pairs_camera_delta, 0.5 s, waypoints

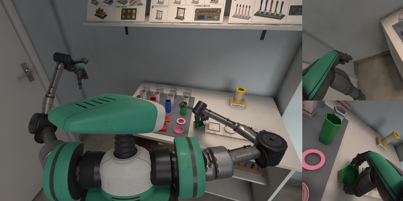R 294 139 1047, 5 81 59, 50 -53 68, 53, tips 15 12 125, 23 80 125, 6 81 125, -10 40 61, -21 39 55. L -415 -114 1034, 5 81 59, 1 59 -81, 96, tips 15 12 123, 21 -106 124, 4 -106 125, -13 -107 122, -28 -104 102. Base. Camera 784, -5 -81 -59

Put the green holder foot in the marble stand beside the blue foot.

R: position x=-1 y=-9 z=-7 rotation rx=+0.0 ry=+0.2 rz=+0.1 grip=-15 thumb thumb_x=+1 thumb_y=+24 thumb_z=-4 index index_x=-1 index_y=-12 index_z=-2 middle middle_x=+0 middle_y=-12 middle_z=-3 ring ring_x=+0 ring_y=+1 ring_z=-4 little little_x=+0 little_y=+1 little_z=-3 | L: position x=+0 y=+0 z=+0 | base forward=+0 left=+0 turn_left=+0.0
